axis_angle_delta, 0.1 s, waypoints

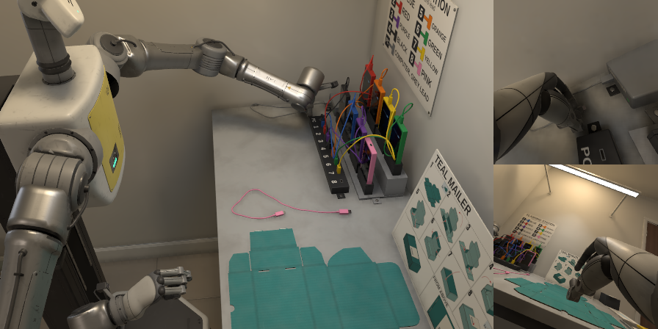R 276 -237 99, 84 31 -44, 47 -2 88, 9, tips 17 33 122, 18 68 124, 7 47 81, -11 44 71. L 700 541 12, 10 2 -99, 18 -98 0, 0, tips 18 -40 122, 20 -59 120, 7 -47 71, -11 -45 62. Base. Camera 398 -912 1025, 4 76 -65, 100 -8 -4

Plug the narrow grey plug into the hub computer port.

right position: -0.1 0.0 0.0; rotation: 0.88 -0.48 -0.05 0.5; gripper: 0.9; thumb: 0.0 0.0 0.0; index: 0.0 0.0 0.0; middle: 0.0 0.0 0.0; ring: 0.0 0.0 0.0
left position: 0.0 0.0 1.4; rotation: 0.46 -0.20 0.86 0.7; thumb: 0.4 -2.8 -1.6; index: 0.5 2.0 -1.4; middle: 0.0 0.0 -0.2; ring: 0.0 0.0 -0.1
base: 0.0 0.0 -0.1
